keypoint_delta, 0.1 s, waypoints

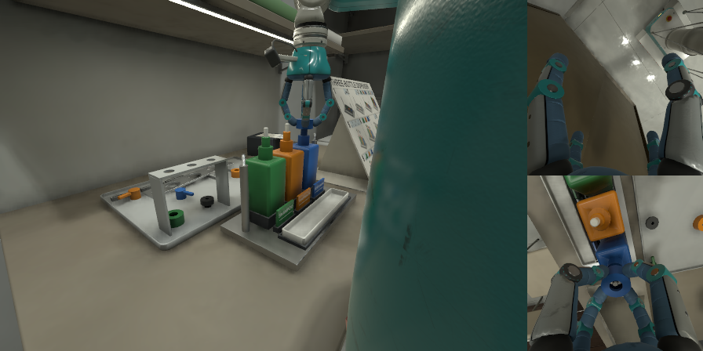R 83 46 443, 0 100 0, 14 0 99, 27, tips 0 -19 122, 20 0 122, 0 22 122, -20 0 123. L -444 -57 -292, 0 100 0, 51 0 86, 126, tips 0 73 123, 73 0 123, 0 -73 123, -73 0 123. Base. Head -60 20. Camera 220, 0 35 94, 100 0 0

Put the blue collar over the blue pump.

R498506500505500512501500485t500519489i470502482m500470482r531502481 L500501499500500501500500501 B500500500 E502500
